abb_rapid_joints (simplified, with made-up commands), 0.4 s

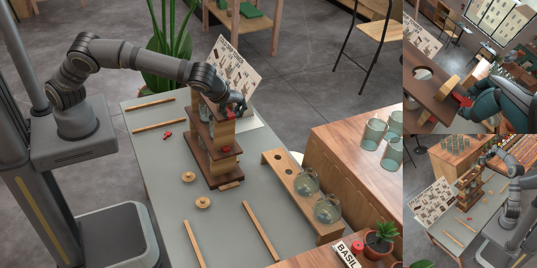R joints 61 37 30 70 14 53 -43, 525 -280 350, 0 16 -99, 100 0 0, 21, tips 13 23 104, 19 55 105, 3 56 105. Torso joints 576. Base. Camera 173 -1024 1011, 24 70 -67, 94 -34 -3
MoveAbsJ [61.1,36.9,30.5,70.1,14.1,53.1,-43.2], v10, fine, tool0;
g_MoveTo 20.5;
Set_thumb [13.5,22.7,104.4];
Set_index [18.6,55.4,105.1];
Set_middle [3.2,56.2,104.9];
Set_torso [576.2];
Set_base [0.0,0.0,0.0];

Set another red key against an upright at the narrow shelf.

MoveAbsJ [60.6,35.7,30.2,72.1,13.4,51.2,-43.1], v20, fine, tool0;
g_MoveTo 5.5;
Set_thumb [16.4,45.1,97.0];
Set_index [17.4,40.0,99.9];
Set_middle [3.5,48.8,101.7];
Set_base [0.0,0.1,0.0];
